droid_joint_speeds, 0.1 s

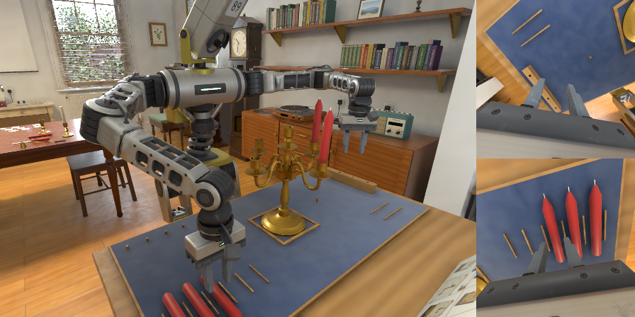R joints 85 33 -108 65 -85 70 29, 550 -242 883, 0 0 -100, 5 -100 0, 32. L joints 98 71 -98 101 -88 88 -13, 425 377 1014, 0 0 -100, -66 -75 0, 43. Torso joints 464. Base. Camera 941 -453 1316, -78 52 -35, 56 83 -1

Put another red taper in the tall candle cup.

[-0.20, -0.10, -0.02, -0.20, -0.04, -0.17, -0.07, 0.71, 0.00, 0.01, 0.00, 0.01, 0.00, 0.00, 0.00, 0.61, 0.000, 0.000, 0.000, 0.00]
